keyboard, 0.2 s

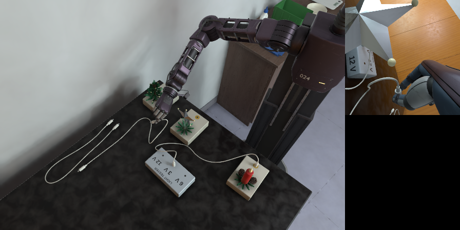R -67 934 625, -55 76 -34, -3 -43 -90, 2, tips 13 29 105, 13 49 107, 6 37 57, -8 35 51, -18 34 46. Base. Camera 2071, 0 82 57, 100 0 0

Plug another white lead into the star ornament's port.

> d11 f2 w17 k3 e5 l5 x2
